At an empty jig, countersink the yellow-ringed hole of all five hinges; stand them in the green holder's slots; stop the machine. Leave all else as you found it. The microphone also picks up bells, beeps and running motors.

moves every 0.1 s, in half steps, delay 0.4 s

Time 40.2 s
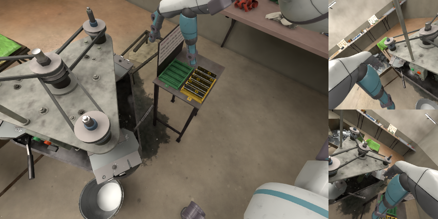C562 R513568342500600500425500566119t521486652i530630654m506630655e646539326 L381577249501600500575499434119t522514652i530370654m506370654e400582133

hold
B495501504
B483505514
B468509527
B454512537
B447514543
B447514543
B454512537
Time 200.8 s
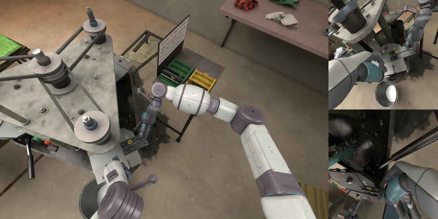C562 R487683314471496404499600496017t522539653i530577654m506576655e610649324 L474665264509599490566486426000t545404617i540364649m507450580e424628153

Rt500503500i500496500m500494499
Rt500503500i500496500m500495500
Rt500503500i500496500
Rt499503500i500495500m500496500
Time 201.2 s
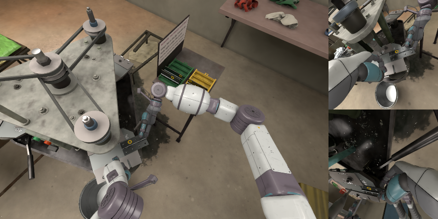C562 R487683314471496404499600496010t522542653i530573654m506572655e610649324 L474665264509599490566486426000t545404617i540364649m507450580e424628153

Rt499499500i500495500m500496500
Rt500499500i500497500m500499500
Rt501506498i499497498m500499499
Rt501514496i499494497m500497498
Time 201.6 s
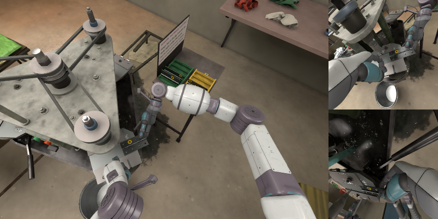C562 R487683314471495404499600496002t522545653i530569655m506567654e610649324 L474665264509599490566486426000t545404617i540364649m507450580e424628153

Rt502520493i499490495m500495497
Rt502518494
Ri500490496m501494497
hold
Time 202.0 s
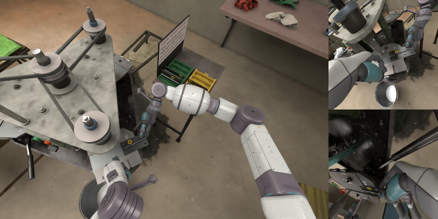C562 R487683314471495404499600496000t522546653i529565654m506566654e610649324 L474665264509599490566486426000t545404617i540364649m507450580e424628153

hold
hold
hold
hold
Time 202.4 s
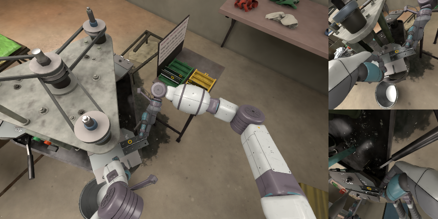C562 R487683314471496404499600496000t522548652i530565653m506565654e610649324 L474665264509599490566486426000t545404617i540364649m507450580e424628153

hold
R501494501
R510478504501500501500
R525460509506502500500
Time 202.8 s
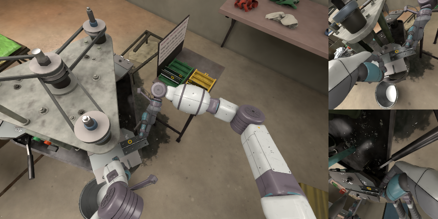C562 R487683314471496404499600496000t522548652i530565653m506565654e610649324 L474665263509599490566486426000t545404617i540364649m507450580e424628153

R544446513517508500500
R558442516527514499500 L501498499
R566440516533518499500
R566442519534518497500
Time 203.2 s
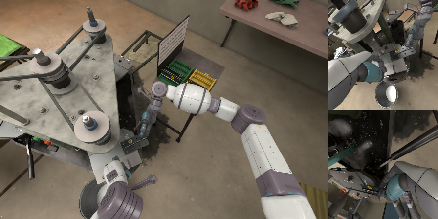C562 R489680315471497404499600497000t522548652i530565654m506565654e613646325 L474665264509599490566486426000t545404617i540364649m507450580e424628153

R563444524534518497500
R556448532534518497500
R551448540535518499500
R545452546535518499500
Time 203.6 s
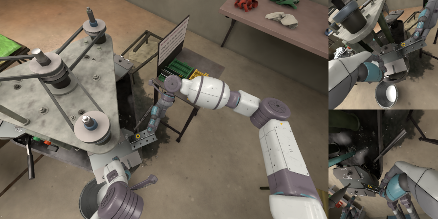C562 R501669319460517410501598518000t522548652i530565654m506565654e632628324 L474665263509599490566486426000t545404617i540364649m507450580e424628153

R539456554534518497500
R535458561534518497500
R529460567535518499500
R526462569535518499500e528460480
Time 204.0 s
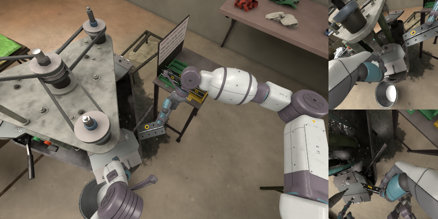C562 R511659327450539423505591542000t522548652i530565654m506565654e647608320 L474665263509599490566486426000t545404617i540364649m507450580e424628153

R525464571535518499500
R525464571535520499500
R525464571537520497500
R524464572537520497500
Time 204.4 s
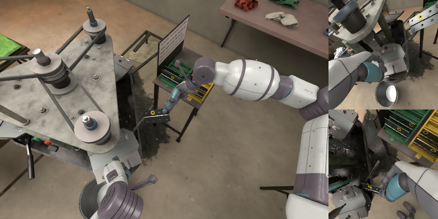C562 R517652341442557441513578562000t522548652i530565654m506565654e654597316 L474665263509599490566486426000t545404617i540364649m507450580e424628153

R524464572535518499500
R524466572535518499500
R528470574535520499500
R531474577537520497500
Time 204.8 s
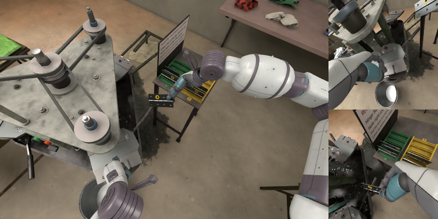C562 R522645357437569465523560577000t522548652i530565654m506565654e658591313 L474665263509599490566486426000t545404617i540364649m507450580e424628153

R538480581537520497500t500517494
R542486585535520499500e511486489
R550494591535520499500
R554502592535518499500
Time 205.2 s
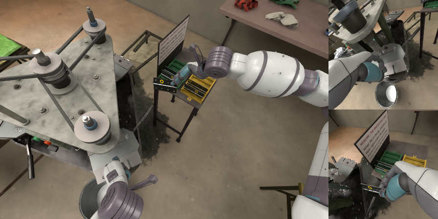C562 R528639373435576491534539586000t522548652i530565654m506565654e660586310 L474665263509599490566486426000t545404617i540364649m507450580e424628153

R559506594534518497500
R556512588531518500500
R549528578525516500500
R538544558518510499500
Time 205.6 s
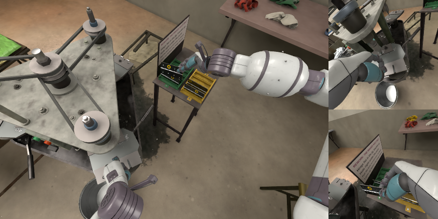C562 R537637392437576517545517588000t522548652i530565654m506565654e662582308 L474665264509599490566486426000t545404617i540364649m507450580e424628153

R522550537510506499500
R511542517
R503522506
hold
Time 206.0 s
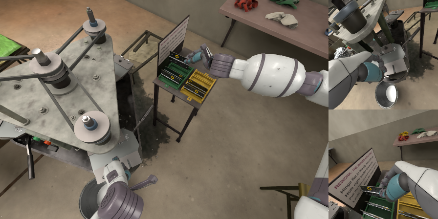C562 R547641408440571536553502585000t522548652i530565654m506565654e662582308 L474665263509599490566486426000t545404617i540364649m507450580e424628153

hold
hold
hold
hold
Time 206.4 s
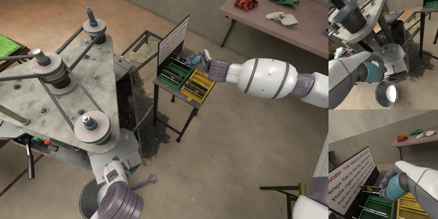C562 R548646411440571538554500584000t522548652i530565654m506565654e661584309 L474665264509599490566486426000t545404617i540364649m507450580e424628153

hold
hold
hold
hold
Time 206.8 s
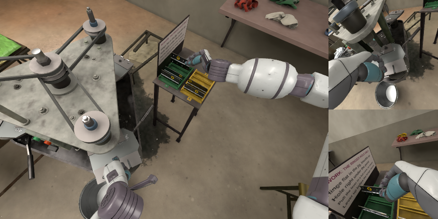C562 R548647411441571538554500584000t522548652i530565654m506565654e661584309 L474665264509599490566486426000t545404617i540364649m507450580e424628153

hold
R501500499501500501500
hold
hold
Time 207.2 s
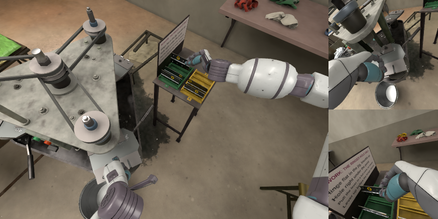C562 R548647411441571538554500584000t522548652i530565654m506565654e661584309 L474665263509599490566486426000t545404617i540364649m507450580e424628153

hold
hold
hold
R500498500
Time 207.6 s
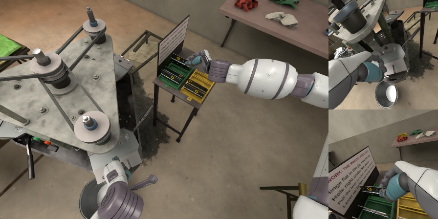C562 R548647410440571538554500584000t522548652i530565654m506565654e661584309 L474665263509599490566486426000t545404617i540364649m507450580e424628153

hold
hold
R496512501501502496500
R490524501506502492500
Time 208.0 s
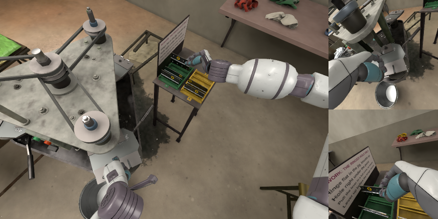C562 R548647410440570538554500584000t522548652i530565654m506565654e661584309 L474665263509599490566486426000t545404617i540364649m507450580e424628153

R487538501507502490500
R492542500506502492500
R496538499
R499526499
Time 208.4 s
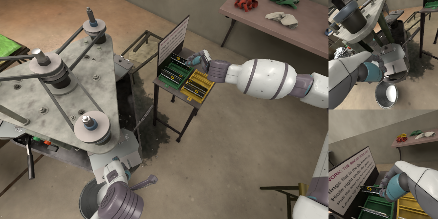C562 R548649411443572540554497584000t522548652i530565654m506565654e660586310 L474665263509599490566486426000t545404617i540364649m507450580e424628153

R500512500501502501500
R500504500
hold
hold
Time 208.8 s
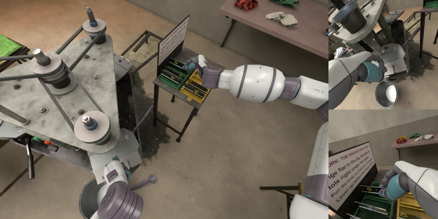C562 R547656411446573542555493583000t522548652i530565654m506565654e658590312 L474665264509599490566486426000t545404617i540364649m507450580e424628153

hold
hold
hold
hold
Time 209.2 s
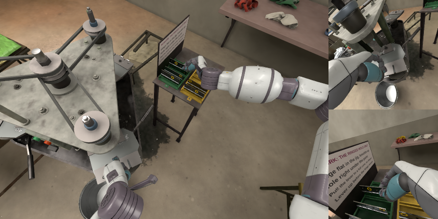C562 R547657411446572543556493583000t522548652i530565654m506565654e658591313 L474665263509599490566486426000t545404617i540364649m507450580e424628153

hold
hold
hold
hold
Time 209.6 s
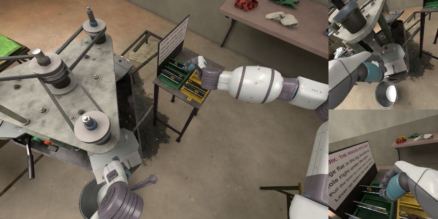C562 R547657411446572543556493583000t522548652i530565654m506565654e658591313 L474665263509599490566486426000t545404617i540364649m507450580e424628153

hold
hold
hold
hold
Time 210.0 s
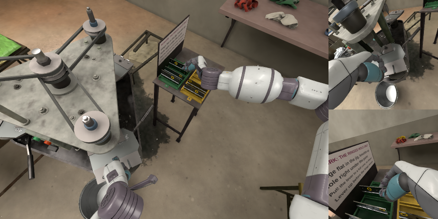C562 R547657411446572543556493583000t522548652i530565654m506565654e658591313 L474665263509599490566486426000t545404617i540364649m507450580e424628153

hold
hold
hold
hold
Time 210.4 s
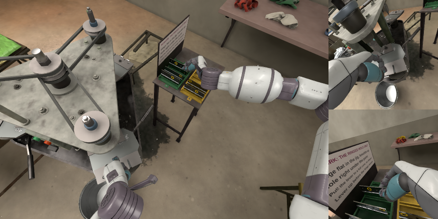C562 R547657411446572543556493583000t522548652i530565654m506565654e658591313 L474665263509599490566486426000t545404617i540364649m507450580e424628153

R500500500
R500502500500498500500
R500506500
R500508500
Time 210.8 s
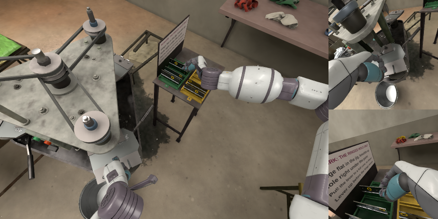C562 R547657411446572543556493583000t522548652i530565654m506565654e658591313 L474665263509599490566486426000t545404617i540364649m507450580e424628153

R499510499
R497512500
R497512500
R499512501
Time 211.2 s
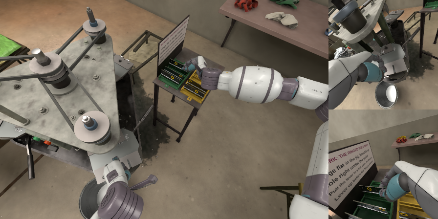C562 R547658411446573542555493583000t522548652i530565654m506565654e658591313 L474665263509599490566486426000t545404617i540364649m507450580e424628153

R500510500501500501500
R501510499503500503500
R503510497506500503500
R504512496504500504500
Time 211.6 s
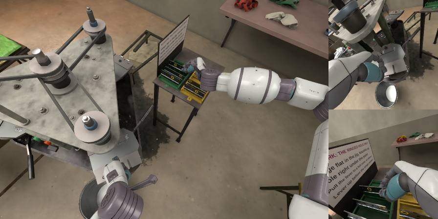C562 R546661411446573542555493583000t522548652i530565654m506565654e657592313 L474665264509599490566486426000t545404617i540364649m507450580e424628153

R503512497504500504500
hold
R500502500m500495498
hold
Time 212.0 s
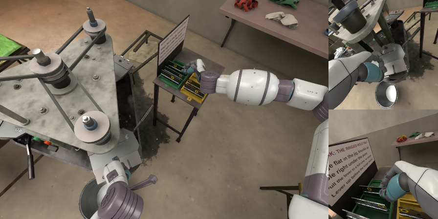C562 R546663411444571544555492583000t522548652i530565654m506565654e657592313 L474665263509599490566486426000t545404617i540364649m507450580e424628153

hold
hold
hold
hold
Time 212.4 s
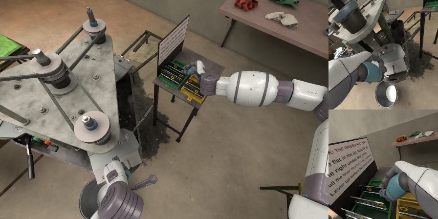C562 R547664411443570544555492583000t522548652i530565654m506565654e657592313 L474665263509599490566486426000t545404617i540364649m507450580e424628153

hold
hold
hold
hold
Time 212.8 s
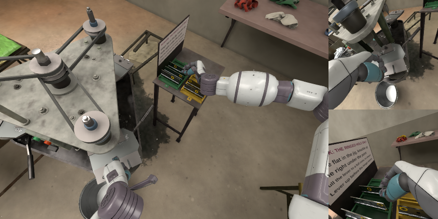C562 R547664411443570544555492583000t522548652i530565654m506565654e657592313 L474665263509599490566486426000t545404617i540364649m507450580e424628153

hold
hold
hold
hold
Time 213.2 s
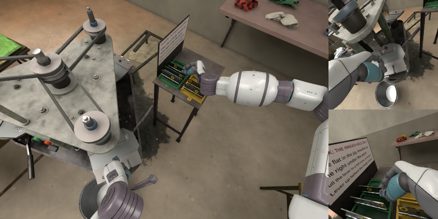C562 R547664411443570544555492583000t522548652i530565654m506565654e657592313 L474665263509599490566486426000t545404617i540364649m507450580e424628153

hold
hold
hold
hold
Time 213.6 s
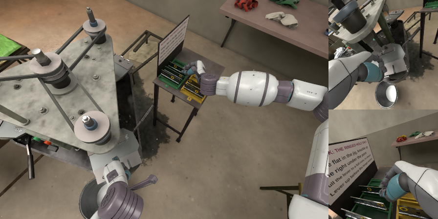C562 R547664411443570544555492583000t522548652i530565654m506565654e657592313 L474665263509599490566486426000t545404617i540364649m507450580e424628153

hold
hold
Rt500511496i500493497m500497498
Rt500503499i500498499m500499499
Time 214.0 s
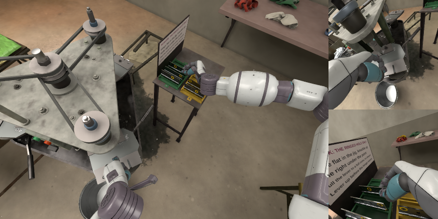C562 R547664411443570544555492583000t522548652i530565654m506565654e657592313 L474665263509599490566486426000t545404617i540364649m507450580e424628153

Rt500499500i500501500m500501500
hold
Rt500499500i500501500m500501500
Ri500501500m500501500
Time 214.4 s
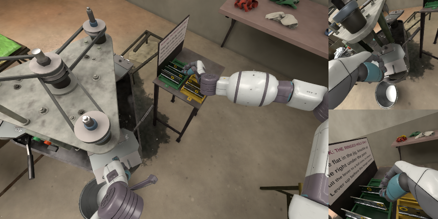C562 R547664411443570544555492583000t522548652i530566654m506566654e657592313 L474665263509599490566486426000t545404617i540364649m507450580e424628153

Rt500497500i500504500m500504500
Rt500494500i500506500m500508500
Ri500506500
Rt500497501
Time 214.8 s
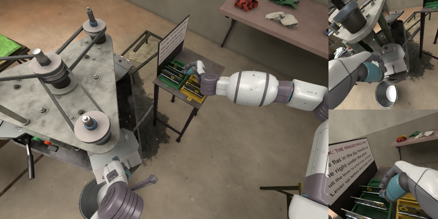C562 R547664411443569544555492583001t521546653i530568654m506567654e657592313 L474665263509599490566486426000t545404617i540364649m507450580e424628153

Ri500502501
hold
hold
hold
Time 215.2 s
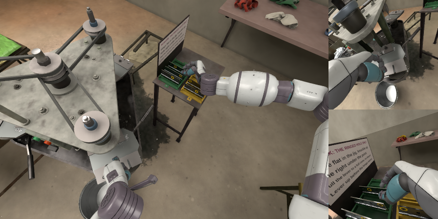C562 R547664411443569544555492583013t521540653i530574654m506575654e657592313 L474665263509599490566486426000t545404617i540364649m507450580e424628153

hold
hold
R503496497
R514484489
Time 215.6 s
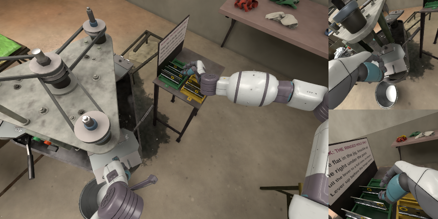C562 R547664411443569544555492583014t521540654i530575655m506575654e657592313 L474665263509599490566486426000t545404617i540364649m507450580e424628153

R526472480
R534462475
R541462468
R558468457
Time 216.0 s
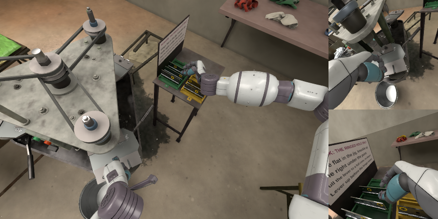C562 R547663410443569544555492583014t521540654i530575655m506575654e658590312 L474665264509599490566486426000t545404617i540364649m507450580e424628153

R573478445
R577488433499500499500e546430435
R574496424497500497500e553456434
R567504420494500497500e564488431
